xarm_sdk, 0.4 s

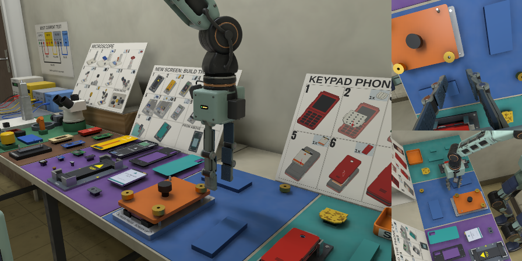R 508 -68 88, -1 1 -100, 100 3 -1, 44. Base. Camera 11 -464 366, 71 65 -27, 67 -74 -3
arm.set_servo_cartesian([507.7, -67.7, 87.8, -179.5, -0.4, 91.9])
arm.set_gripper_position(273)
base.move(0.0, 0.0, 0.0)

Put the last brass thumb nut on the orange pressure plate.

arm.set_servo_cartesian([577.3, -91.0, 78.3, -180.4, -0.3, 141.1])
base.move(-0.1, 0.0, 0.0)
